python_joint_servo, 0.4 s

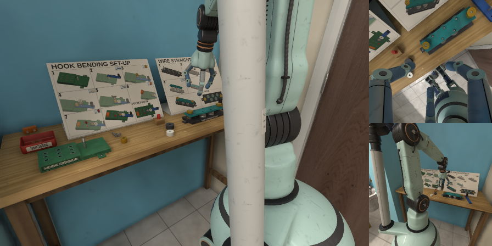R joints 34 -16 126 8 48 130, 289 -185 183, 20 -12 -97, -96 -23 -17, 70, tips 0 -43 146, 37 22 147, -37 22 147. Torso joints 200. Base. Camera -162 439 364, 59 -70 -41, -76 -65 2
arm.servo_j([0.597, -0.272, 2.193, 0.148, 0.833, 2.260])
arm.gripper.move(0.070)
arm.move_thumb(0.000, -0.043, 0.146)
arm.move_index(0.037, 0.022, 0.147)
arm.move_middle(-0.037, 0.022, 0.147)
torso.move(0.200)
base.move(0.000, 0.000, 0.000)

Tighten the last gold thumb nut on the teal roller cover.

finish()
